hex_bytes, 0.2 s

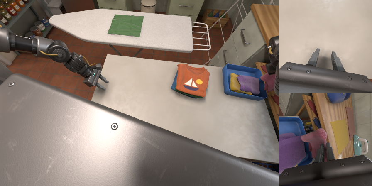R 768 527 371, 76 65 -1, 64 -76 -13, 8. L -208 635 361, 49 86 -11, -21 0 -98, 39. Base. Camera 1479, 0 90 44, 100 0 0

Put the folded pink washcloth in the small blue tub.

7F17B585C7E77FC7FAF3F800800800800800800A50800800800
